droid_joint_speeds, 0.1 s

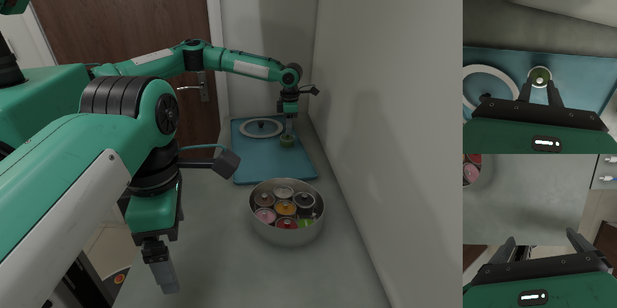R joints 108 71 -85 136 -70 101 -113, 376 -296 1077, 0 0 -100, 0 -100 0, 110. L joints 97 34 -108 66 101 -79 19, 739 294 925, 0 1 -100, -20 -98 -1, 31. Torso joints 604. Base. Camera 455 -540 1376, 6 84 -54, 99 -12 -8

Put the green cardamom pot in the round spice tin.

[0.00, 0.00, 0.00, 0.00, 0.00, 0.00, 0.00, 0.00, -0.05, -0.01, 0.00, -0.01, -0.02, 0.04, 0.00, 0.72, -0.001, 0.000, 0.000, 0.00]
